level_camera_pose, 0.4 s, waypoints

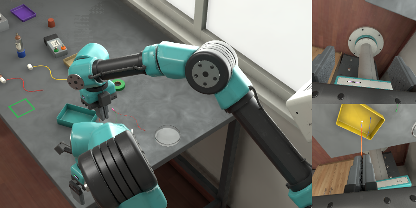R -155 1140 1099, 10 98 -16, 82 1 58, 2. L -158 1141 830, 0 100 0, 70 0 72, 94. Camera 1326, 1 71 71, 100 -1 0
R461785525510598484582501558002 L461785457500600500570500572094

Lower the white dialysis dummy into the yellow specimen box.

R461794525512599494546500589004
